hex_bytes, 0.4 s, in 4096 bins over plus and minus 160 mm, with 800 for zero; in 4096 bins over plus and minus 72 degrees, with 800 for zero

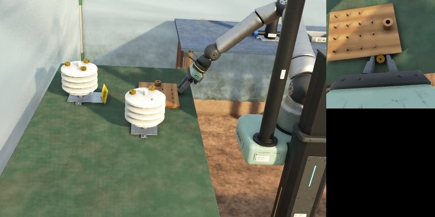R 130 756 1621, -56 83 0, 1 0 100, 33. Base. Camera 774, 3 47 88, 100 -6 0

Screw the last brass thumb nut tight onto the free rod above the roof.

80D7F27BC8027F77F9FEE800800800
